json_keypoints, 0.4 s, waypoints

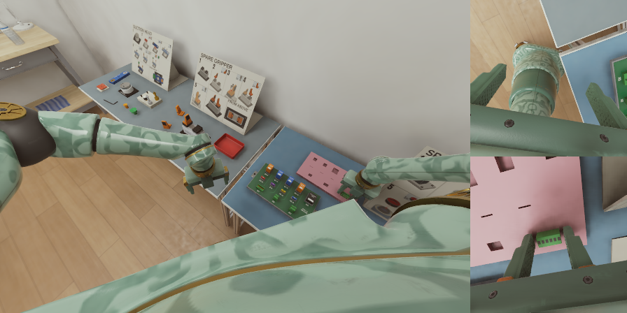R 201 -541 31, 0 0 -100, -84 -54 0, 40. L 348 -8 157, 0 0 -100, 0 -100 0, 110. Base. Camera 86 -22 700, 54 -17 -83, -30 -96 0
{"right": {"points": [200.8, -540.8, 150.8, 225.9, -524.9, 30.8, 175.3, -557.4, 30.9]}, "left": {"points": [347.7, -8.3, 276.6, 347.7, -73.2, 156.6, 347.5, 56.8, 156.7]}, "base": [0.0, 0.0, 0.000]}

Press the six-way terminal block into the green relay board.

{"right": {"points": [200.1, -540.5, 147.4, 208.4, -535.6, 27.4, 191.5, -546.5, 27.4]}, "left": {"points": [347.7, -8.1, 276.6, 347.7, -73.0, 156.6, 347.5, 57.0, 156.7]}}
